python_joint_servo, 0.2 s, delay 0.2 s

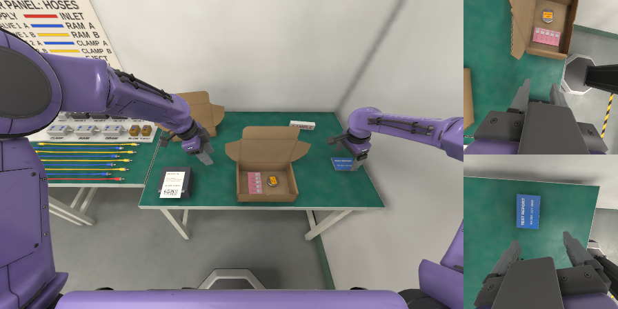R joints 119 44 24 76 -50 -68 111, 568 -471 116, 3 -23 -97, -97 -24 3, 88. L joints 141 -2 12 99 37 -48 -85, 513 81 196, -1 -38 -93, -100 1 0, 42. Torso joints 769. Base. Head 0 52. Camera 125 0 698, 62 0 -79, 0 -100 0
right.servo_j([2.085, 0.769, 0.417, 1.321, -0.872, -1.184, 1.933])
right.gripper.move(0.088)
left.servo_j([2.467, -0.040, 0.212, 1.722, 0.646, -0.846, -1.485])
left.gripper.move(0.042)
torso.move(0.769)
base.move(0.000, 0.000, 0.000)
head.move(-0.001, 0.906)

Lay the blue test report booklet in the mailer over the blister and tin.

right.servo_j([1.831, 0.632, 0.478, 0.866, -0.659, -1.272, 1.966])
left.servo_j([2.471, -0.038, 0.212, 1.728, 0.646, -0.844, -1.487])
head.move(-0.002, 0.904)
